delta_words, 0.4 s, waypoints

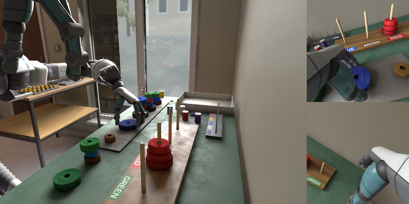R -175 32 315, 0 100 0, 94 0 -34, 119, tips 21 -14 152, 30 130 154, 6 130 155. L -126 359 861, -9 94 -32, -97 0 25, 81, tips 22 -11 154, 30 -112 155, 6 -113 154. Base. Camera 1246, 0 29 96, 100 1 0

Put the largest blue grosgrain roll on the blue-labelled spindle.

R right 0t500500500 L right 31 up 51 near 7 close 15t500485499i500513500m500509500 B500500500
